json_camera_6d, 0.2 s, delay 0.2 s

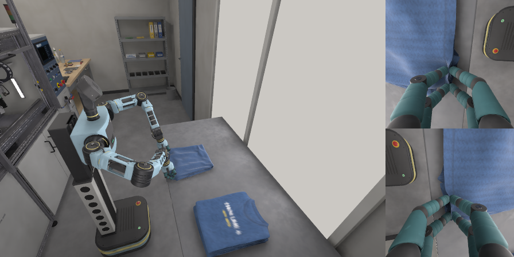R -152 334 1243, 19 78 60, 94 -32 11, 0, tips 18 -7 131, 19 6 132, -19 8 133, -19 -3 131. L -222 197 1446, 20 78 59, -94 32 -11, 0, tips 19 6 132, 19 -9 132, -19 -5 131, -19 4 132. Base. Camera 1810, 1 -83 -56
{"right": {"position": [-0.152, 0.334, 1.243], "rotation": [-0.277, -0.539, 0.795, 0.941, -0.320, 0.111], "gripper": 0.000, "thumb": [0.018, -0.007, 0.131], "index": [0.019, 0.006, 0.132], "middle": [-0.019, 0.008, 0.133], "ring": [-0.019, -0.003, 0.131]}, "left": {"position": [-0.222, 0.197, 1.446], "rotation": [0.275, 0.538, -0.797, -0.941, 0.320, -0.109], "gripper": 0.000, "thumb": [0.019, 0.006, 0.132], "index": [0.019, -0.009, 0.132], "middle": [-0.019, -0.005, 0.131], "ring": [-0.019, 0.004, 0.132]}, "base": [0.000, 0.000, 0.000]}

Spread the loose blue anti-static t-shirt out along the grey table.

{"right": {"position": [-0.151, 0.324, 1.237], "rotation": [-0.278, -0.536, 0.797, 0.944, -0.307, 0.122], "gripper": 0.000, "thumb": [0.019, 0.023, 0.111], "index": [0.019, -0.036, 0.097], "middle": [-0.019, -0.036, 0.096], "ring": [-0.019, 0.036, 0.098]}, "left": {"position": [-0.220, 0.188, 1.440], "rotation": [0.275, 0.539, -0.796, -0.944, 0.307, -0.119], "gripper": 0.000, "thumb": [0.019, -0.023, 0.111], "index": [0.019, 0.034, 0.097], "middle": [-0.019, 0.034, 0.098], "ring": [-0.019, -0.036, 0.097]}, "base": [0.000, 0.000, 0.000]}
